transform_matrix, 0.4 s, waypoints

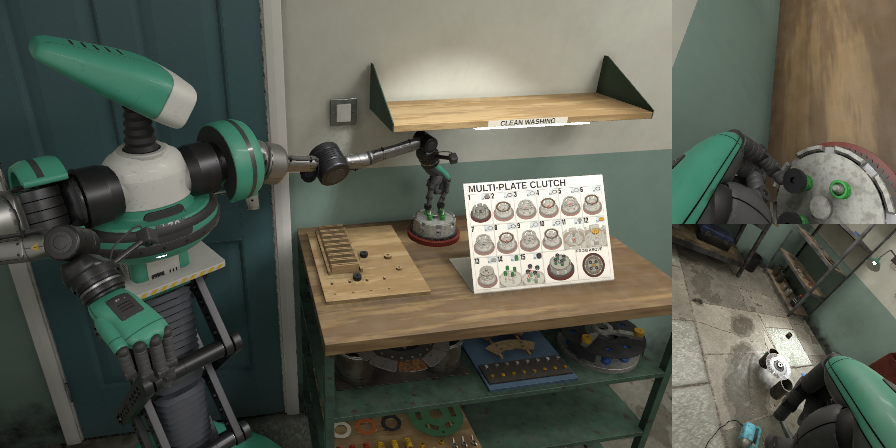R 484 -202 279, 13 2 -99, 97 21 14, 5, tips 15 32 125, 16 61 126, 7 43 74, -10 40 66, -21 39 59. L 125 885 113, -2 -21 -98, -1 -98 21, 26, tips 15 -19 124, 14 -76 125, 6 -43 74, -10 -40 66, -22 -39 59. Base. Camera 1076 -390 801, -67 59 -44, 66 75 0
right matrix: -0.212 0.968 0.134 0.484 0.977 0.211 0.019 -0.202 -0.010 0.136 -0.991 0.279; gripper: 0.005; thumb: 0.015 0.032 0.125; index: 0.016 0.061 0.126; middle: 0.007 0.043 0.074; ring: -0.010 0.040 0.066; little: -0.021 0.039 0.059
left matrix: 1.000 -0.007 -0.018 0.125 -0.010 -0.977 -0.213 0.885 -0.016 0.213 -0.977 0.113; gripper: 0.026; thumb: 0.015 -0.019 0.124; index: 0.014 -0.076 0.125; middle: 0.006 -0.043 0.074; ring: -0.010 -0.040 0.066; little: -0.022 -0.039 0.059
base: 0.000 0.000 0.000

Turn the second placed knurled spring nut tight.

right matrix: -0.212 0.968 0.133 0.485 0.977 0.211 0.020 -0.203 -0.009 0.134 -0.991 0.278; gripper: 0.006; thumb: 0.015 0.033 0.125; middle: 0.006 0.043 0.074
left matrix: 1.000 -0.009 -0.016 0.145 -0.013 -0.977 -0.213 0.886 -0.014 0.213 -0.977 0.113; index: 0.016 -0.074 0.125; middle: 0.007 -0.043 0.074; ring: -0.010 -0.040 0.065; little: -0.021 -0.039 0.058
